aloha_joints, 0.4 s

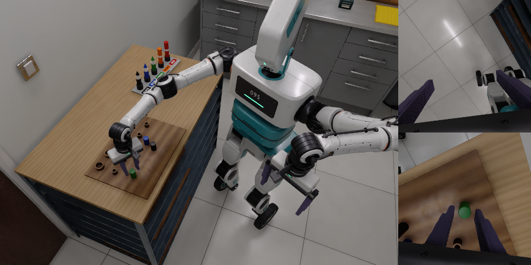R joints 81 17 -71 41 -108 94 118, 633 -219 65, 0 0 -100, 99 -11 0, 42. L joints -17 130 36 103 130 -93 32, 388 327 308, 0 0 -100, 0 -100 0, 128. Torso joints 382. Base. Camera 865 448 1129, -43 -46 -78, -74 67 1
[-0.297, 2.263, 0.620, 1.791, 2.262, -1.622, 0.559, 1.00, 1.421, 0.297, -1.244, 0.718, -1.879, 1.649, 2.068, 0.32, 0.382, 0.000, 0.000, 0.000]

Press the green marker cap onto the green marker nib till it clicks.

[-0.297, 2.263, 0.620, 1.791, 2.262, -1.622, 0.560, 1.00, 1.372, 0.292, -1.255, 0.702, -1.890, 1.591, 2.059, 0.32, 0.382, 0.000, 0.000, 0.000]
